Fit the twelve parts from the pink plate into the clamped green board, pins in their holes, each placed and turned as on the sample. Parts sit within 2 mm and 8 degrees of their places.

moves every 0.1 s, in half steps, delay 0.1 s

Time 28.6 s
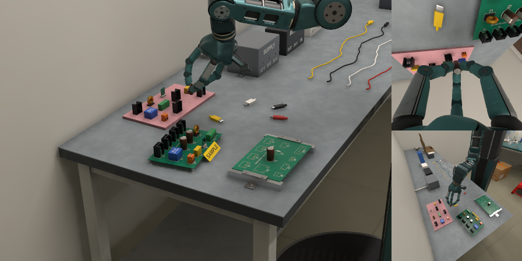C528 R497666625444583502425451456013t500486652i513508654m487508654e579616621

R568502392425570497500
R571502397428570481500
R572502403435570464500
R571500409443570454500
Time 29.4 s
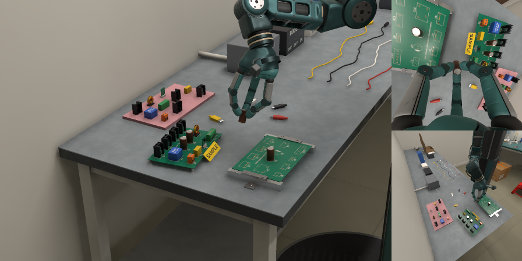C528 R527666585474596488434492575013t500486652i513508654m487508654e593616622

R571514433504578456500
R560522446507568469500
R543534465507548483500
R523544482503526492500
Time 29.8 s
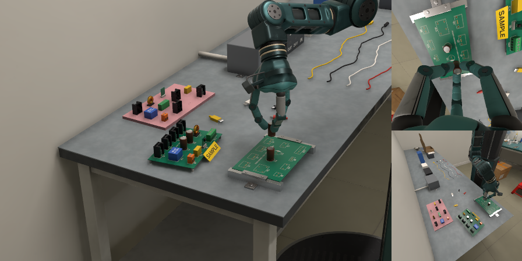C528 R540670573498600500480500598013t500486652i513508654m487508654e594616624

R507538493
R500526498
R498514500
hold
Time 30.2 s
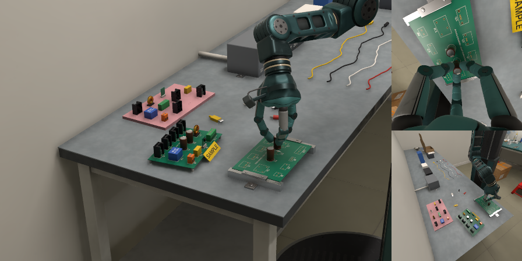C528 R542677571500600500486500599013t500486652i513508654m487508654e595616625

hold
R500500500
hold
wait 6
R500500498504502501500
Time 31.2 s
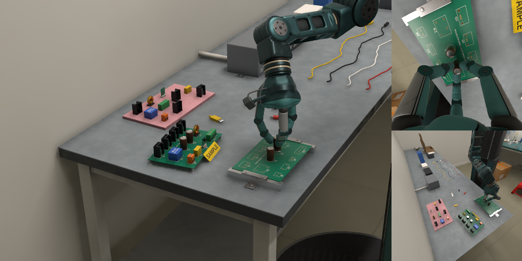C528 R542677571500600500486500599013t500486652i513508654m487508654e595616625

R500500498510502500500
R500498498512500500500
R500500498510498500500
R500500500508500501500
